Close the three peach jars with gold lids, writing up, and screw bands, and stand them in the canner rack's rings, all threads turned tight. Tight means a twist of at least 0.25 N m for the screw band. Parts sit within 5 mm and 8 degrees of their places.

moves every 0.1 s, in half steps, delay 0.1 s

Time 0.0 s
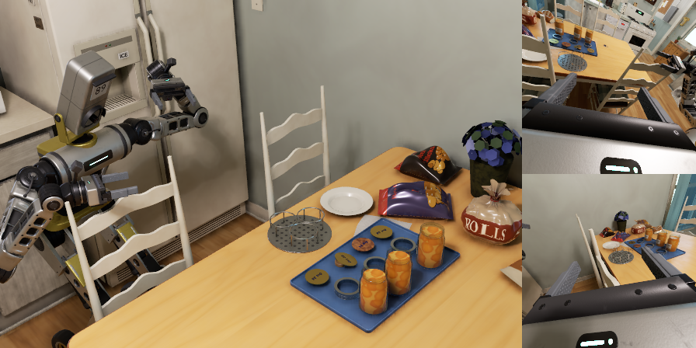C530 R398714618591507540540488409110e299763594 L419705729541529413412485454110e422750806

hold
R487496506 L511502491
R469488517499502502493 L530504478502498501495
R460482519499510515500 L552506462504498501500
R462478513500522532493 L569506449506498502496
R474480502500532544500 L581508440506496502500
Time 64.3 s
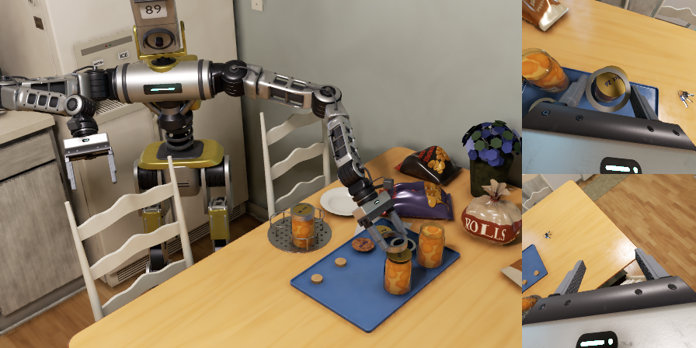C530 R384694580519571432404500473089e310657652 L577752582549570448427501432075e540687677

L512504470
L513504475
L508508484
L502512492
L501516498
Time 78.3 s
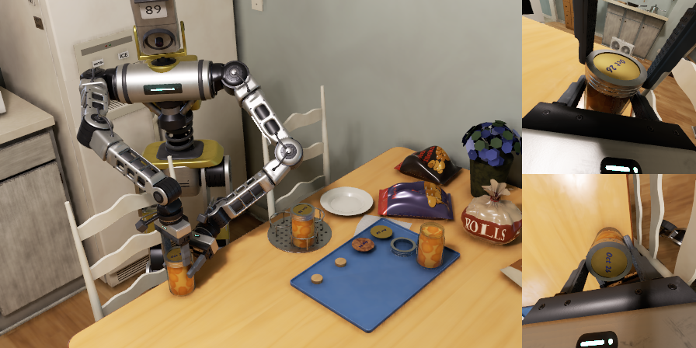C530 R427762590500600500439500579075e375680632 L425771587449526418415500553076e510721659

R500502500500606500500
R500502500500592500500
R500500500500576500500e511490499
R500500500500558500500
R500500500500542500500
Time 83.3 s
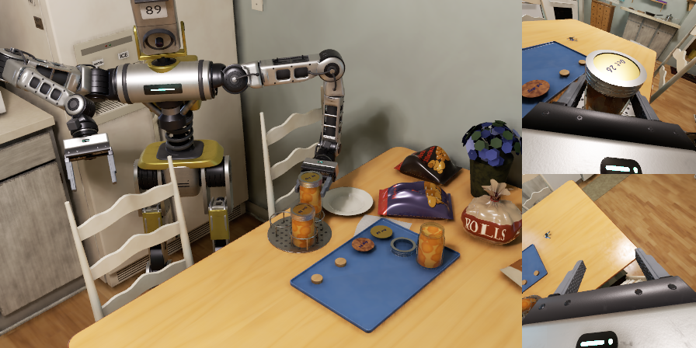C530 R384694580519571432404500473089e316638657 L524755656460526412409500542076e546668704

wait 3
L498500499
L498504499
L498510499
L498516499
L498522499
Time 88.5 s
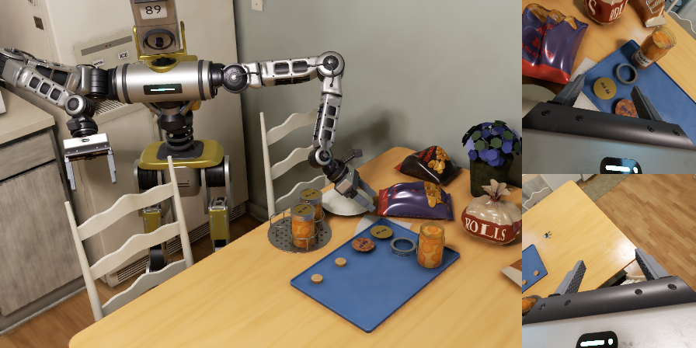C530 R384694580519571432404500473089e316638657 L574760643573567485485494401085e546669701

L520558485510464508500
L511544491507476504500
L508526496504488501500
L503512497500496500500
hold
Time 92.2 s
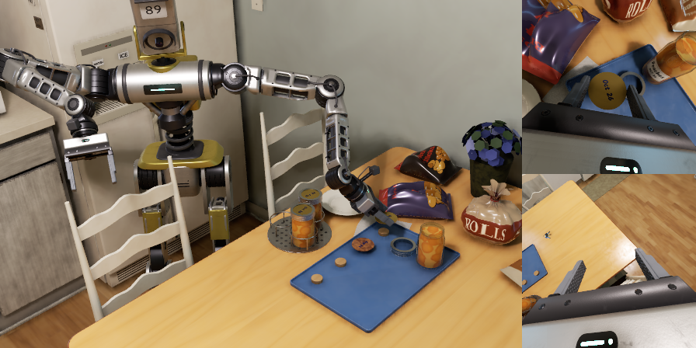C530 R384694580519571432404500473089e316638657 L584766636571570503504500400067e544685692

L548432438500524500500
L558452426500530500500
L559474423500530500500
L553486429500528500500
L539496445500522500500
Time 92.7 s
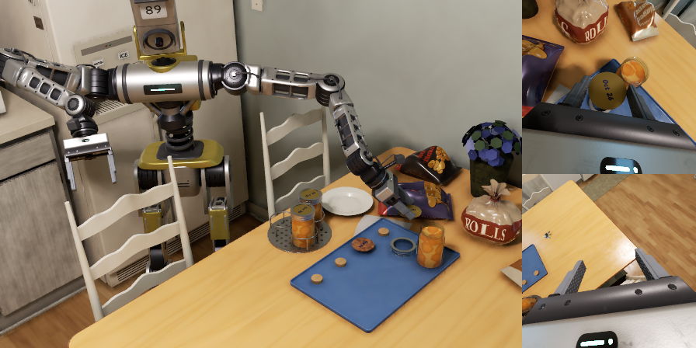C530 R384694580519571432404500473089e316638657 L598752618569571487480501402067e545683691

L526500464499516497500
L513500481
hold
L500500500500500500500
hold
hold
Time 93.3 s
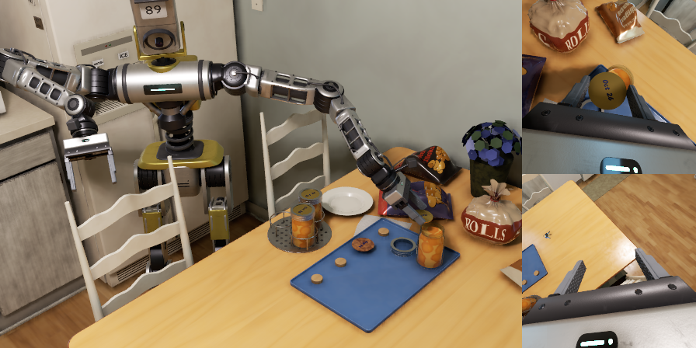C530 R384694580519571432404500473089e316638657 L603751612568570480471500404067e543687687

L510502489e495502484
L518504477
L523508468
L525514468
L519512475
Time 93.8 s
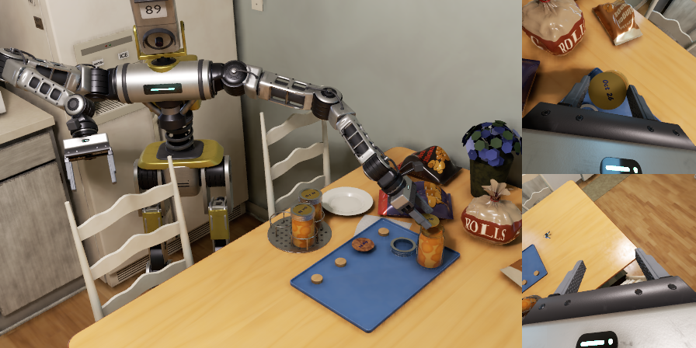C530 R384694580519571432404500473089e316638657 L607753607568570480471501404067e541690681

L512512483
L506510494
L501510498
hold
hold
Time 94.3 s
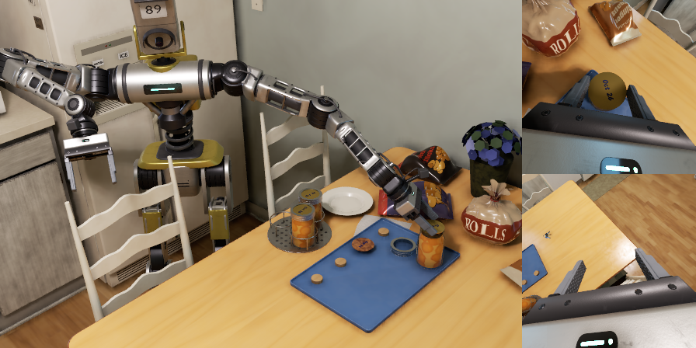C530 R384694580519571432404500473089e316638657 L609756604568570480471500404067e537694674

hold
L502500501500500500510
hold
hold
hold
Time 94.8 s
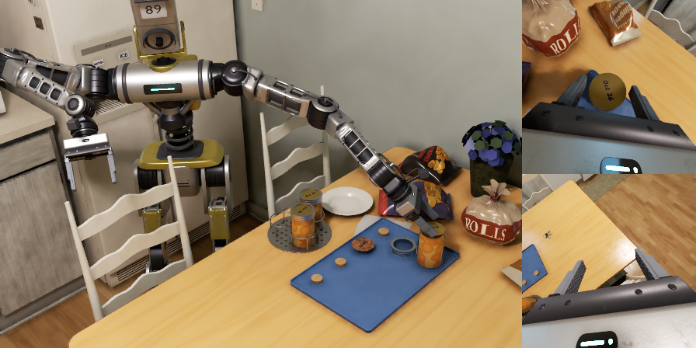C530 R384694580519571432404500473089e316638657 L610756604568570480471500404077e537694674

L496490501
L492472504
L480466517500496500507
L460474539500492500500
L446498554500490500504
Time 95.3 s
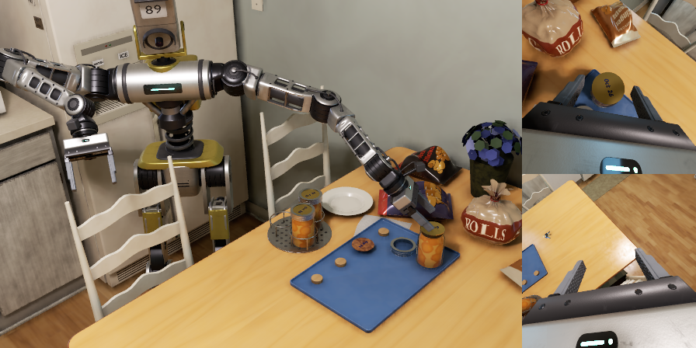C530 R384694580519571432404500473089e316638657 L606751606568570481473500404084e540691678

L448530557500488500500
L453560548500488500500
L465576537502492501500
L474580527501494503500
L481572519
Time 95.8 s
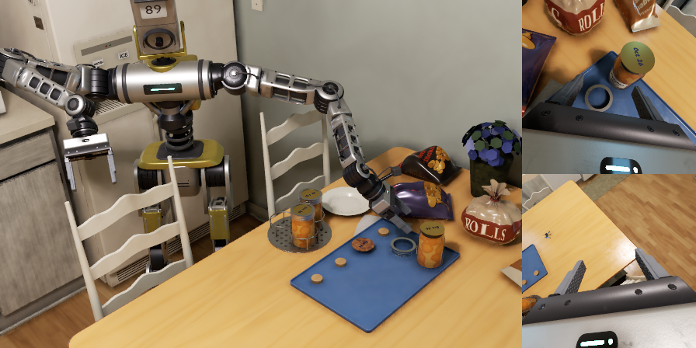C530 R384694580519571432404500473089e316638657 L594763619570570487481501402087e543688687

L486558512500498500500
L491540510500498500500
L496524505500498500500
hold
L498502499
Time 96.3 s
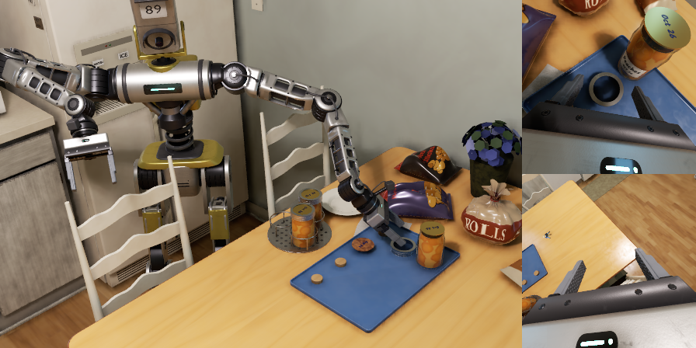C530 R384694580519571432404500473089e316638657 L591775621570570489484500401087e541694686

hold
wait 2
L504508499
L509516499
L511526499
L511532499
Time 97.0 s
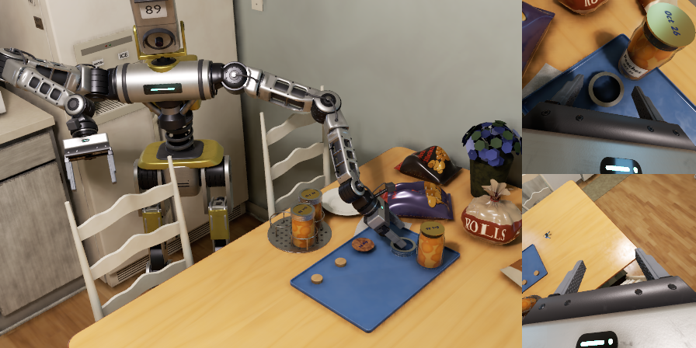C530 R384694580519571432404500473089e316638657 L592776621570570489484500401087e541695685

L509534499
L504530499
L500522500
L500516500
hold
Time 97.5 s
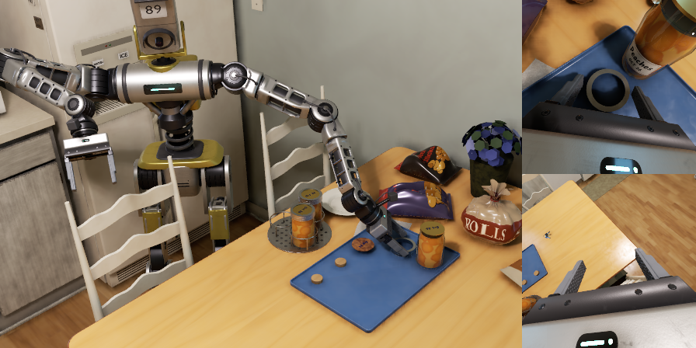C530 R384694580519571432404500473089e316638657 L594784621570570489484501401087e538701682

hold
hold
L500500500500500500486
hold
hold
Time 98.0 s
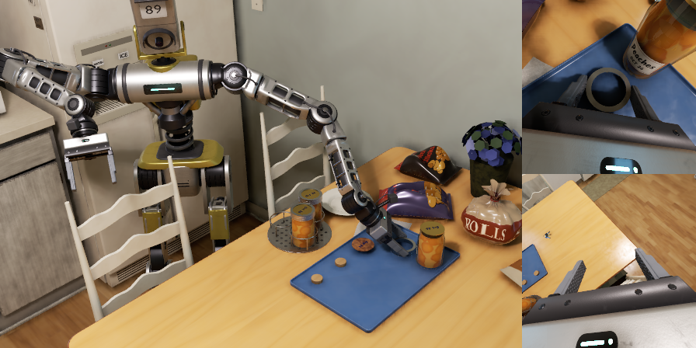C530 R384694580519571432404500473089e316638657 L594785621570570489484501401075e537702681

L500500500500500500497
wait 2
L500480500
L500458500
L500434500
L501418498
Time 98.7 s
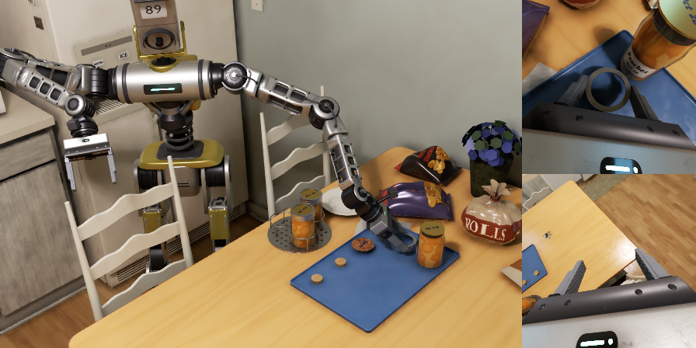C530 R384694580519571432404500473089e316638657 L594779621570570489484501401075e539699683

L501408498
L503406499500502500500
L506406496
L513408487500504500500
L527426469500508500500
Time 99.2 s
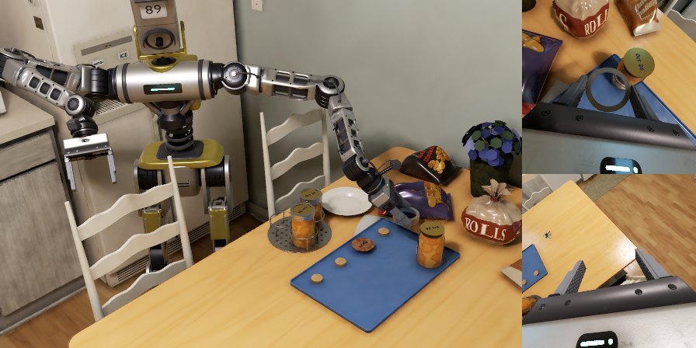C530 R384694580519571432404500473089e316638657 L595754620570570488482500402075e544684690

L540450454500512500500
L542490450500514500500
L537522457500512500500
L523534474500508500500
L510530489
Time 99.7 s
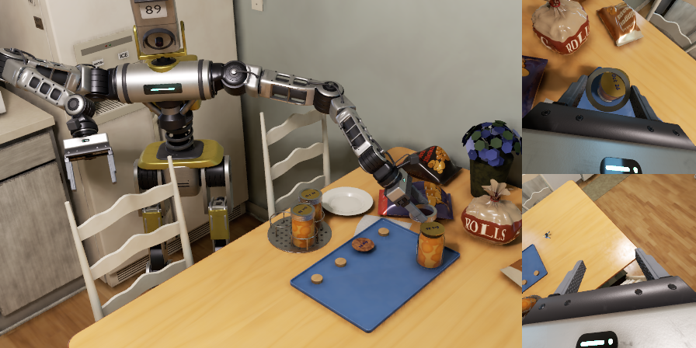C530 R384694580519571432404500473089e316638657 L604749609568571481472501404075e543687685

L503518499499502497500
L500508500
hold
hold
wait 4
L509502490
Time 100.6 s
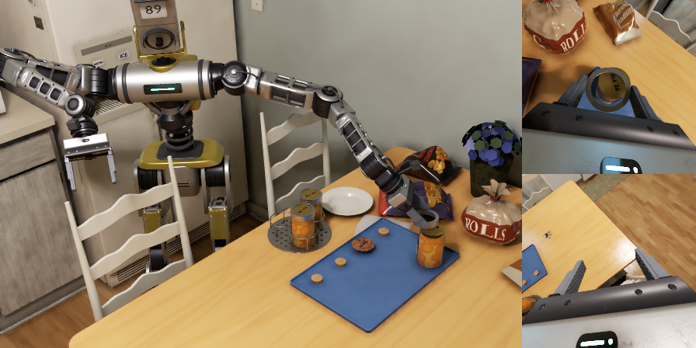C530 R384694580519571432404500473089e316638657 L605752609568570480471500404075e542690683

L516502482
L520504477
L520504479
L511508487500500500500
L504512495
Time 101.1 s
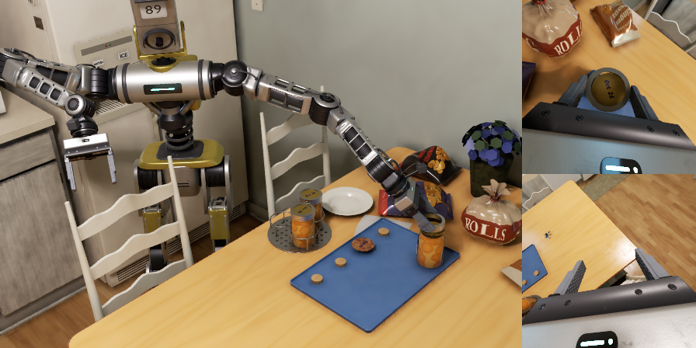C530 R384694580519571432404500473089e316638657 L609753604568570480471500404075e539693676

L503514499
L500516500
L500516500
L500514500
L500508500
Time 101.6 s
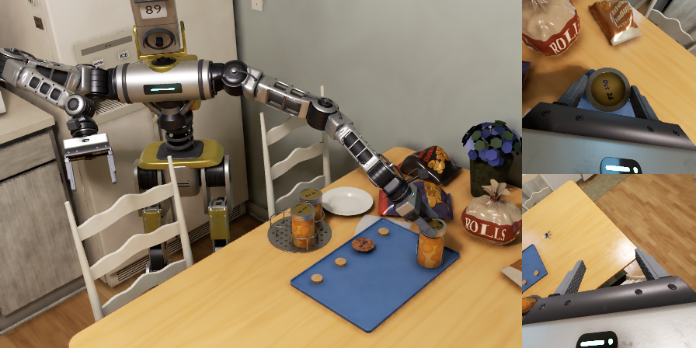C530 R384694580519571432404500473089e316638657 L610757604568570480471500404075e537696674

hold
hold
L500498500500500500511
hold
hold
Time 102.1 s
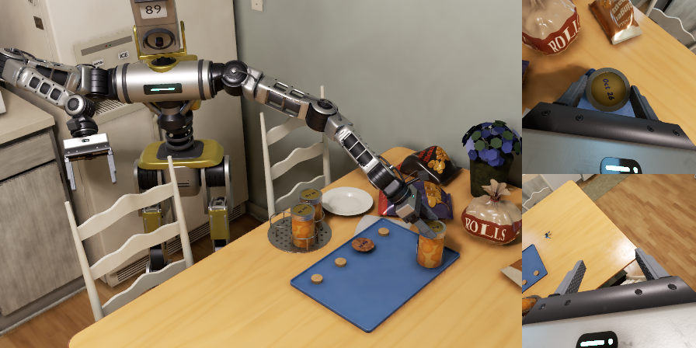C530 R384694580519571432404500473089e316638657 L610758604568570480471501404083e536696673

hold
L500498500
L497480501
L492464504499502497503
L484470510494506485500
L476490515488514473505
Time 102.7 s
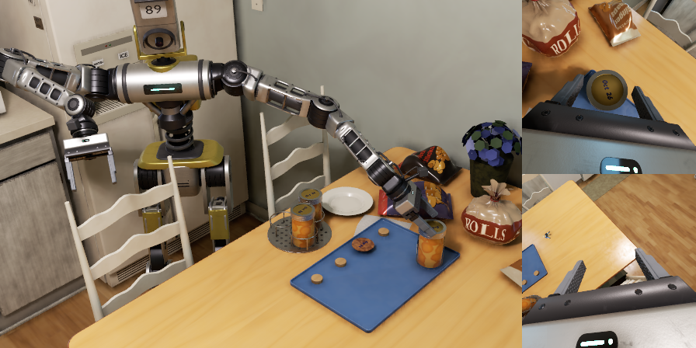C530 R384694580519571432404500473089e316638657 L609753604569570479471500404089e538694676

L468516521485520463500
L465536524481522460503
L464542520481522462500
L470534515482520467500
L475524511487516475500e496520501
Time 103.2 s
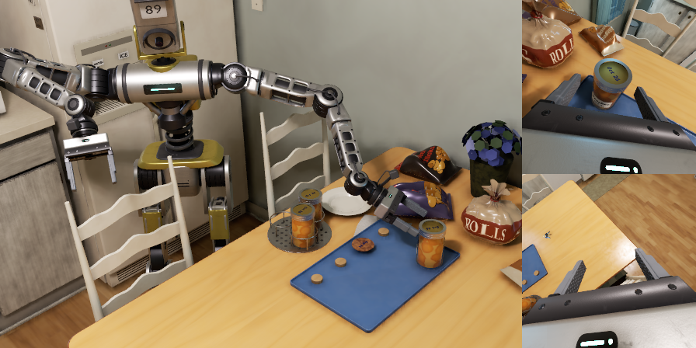C530 R384694580519571432404500473089e316638657 L601758610581541459455500411097e542692689

L483516507491510482500
L493506502
L497502501499502497500
hold
hold
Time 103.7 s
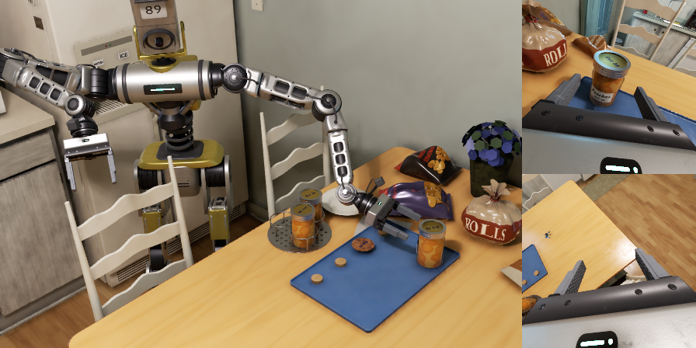C530 R384694580519571432404500473089e316638657 L597762611582526449447500415097e541696689

hold
L513510494
L526518485
L535526478
L540526473
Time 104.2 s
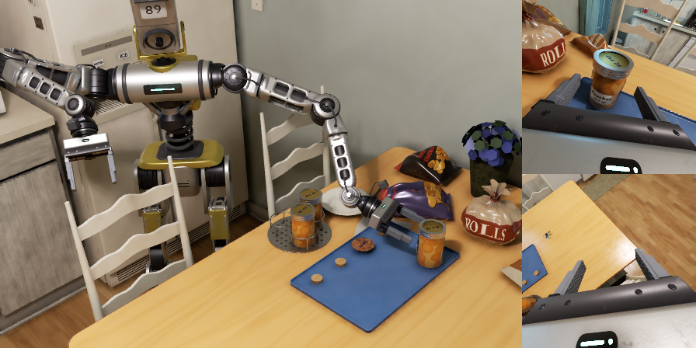C530 R384694580519571432404500473089e316638657 L600764609582526449447500415097e540698687

L540524475
L535516476
L527510482
L521506488
L513504494
